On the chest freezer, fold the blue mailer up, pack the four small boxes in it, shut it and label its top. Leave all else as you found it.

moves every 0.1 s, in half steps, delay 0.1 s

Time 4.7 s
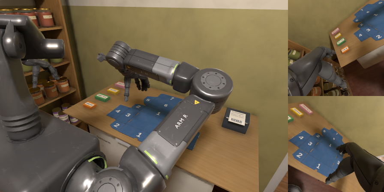C529 R488588409501600500549500587096t515488623i521606624m504606625r487607622l472604602e542552344 L378587437503600498451499413096t515512623i521394624m504394625r487393622l472396602e320596390

L515524524490496487500e515526512
L517526527490494487500e515530512
L524532530489494486500e518532514
L530534533489496486500e523536518
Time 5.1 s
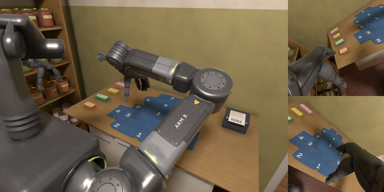C529 R488588409501600500549500587096t515488623i521606624m504606625r487607622l472604602e542552344 L381591440510599492454497411096t515512623i521394624m504394625r487393622l472396602e323600392

L538538535489496486500e528536522
L546540535487498487500e530532526
L553544535485498488500e534530528
L563544536485500488500e539530532
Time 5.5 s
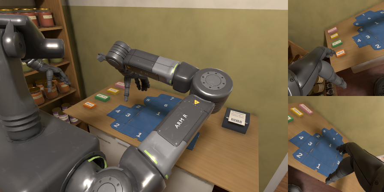C529 R488588409501600500549500587096t515488623i521606624m504606625r487607622l472604602e542552344 L388599448520596483456493410096t515512623i521394624m504394625r487393622l472396602e327606396

L573542537486500490500e547528537
L581540535487502491500
L588538532489504493500
L594538526491504496500e554512542
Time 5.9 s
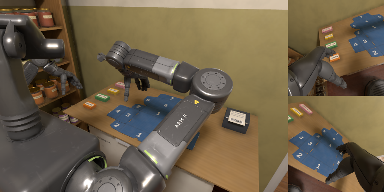C529 R488588409501600500549500587096t515488623i521606624m504606625r487607622l472604602e542552344 L402608455527592473455487412096t515512623i521394624m504394625r487393622l472396602e336611404

L599534523493504500500e555504543
L602530519495506503500e558494544
L602526516498508504500e560488543
L602524512500508507500e559482541
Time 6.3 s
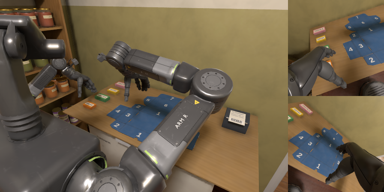C529 R488588409501600500549500587096t515488623i521606624m504606625r487607622l472604602e542552344 L421615460526590466452482414096t515512623i521394624m504394625r487393622l472396602e348612412

L598520510502506511500e558476539
L592516508505506511500e558472537
L584512506507506512500e556468533
L577510506510504513500e551464529
